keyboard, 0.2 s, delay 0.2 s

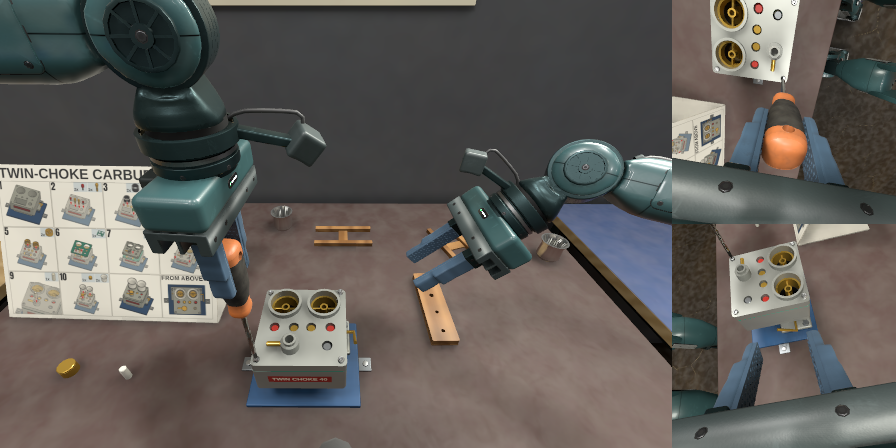R 117 301 299, -72 70 0, 0 -1 100, 43. L -107 225 218, 0 100 0, -9 0 -100, 31. Base. Head 0 37. Camera 519, 0 60 80, 100 0 0

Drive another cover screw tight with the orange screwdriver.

L> w1 q26 x31
